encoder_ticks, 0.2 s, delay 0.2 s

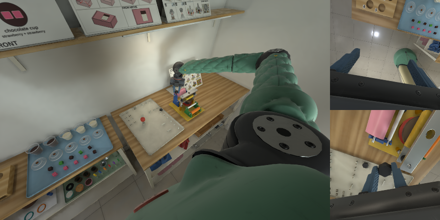R joints 81 77 -100 99 -95 72 -104, 683 -606 217, -1 1 -100, -80 -60 0, 29. L joints -7 109 12 104 109 -90 18, 625 634 594, 0 0 -100, 0 -100 0, 110. Torso joints 851. Base. Head -38 47. Camera 124 -48 830, 54 -42 -73, -61 -79 0
2967,2920,912,3173,969,2862,868,29,1966,3284,2189,3237,3288,1029,2248,110,851,0,0,2048,1620,2582

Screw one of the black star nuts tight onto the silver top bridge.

2958,2984,938,3122,995,2873,701,0,1964,3284,2190,3236,3289,1030,2248,110,852,0,0,2048,1621,2581
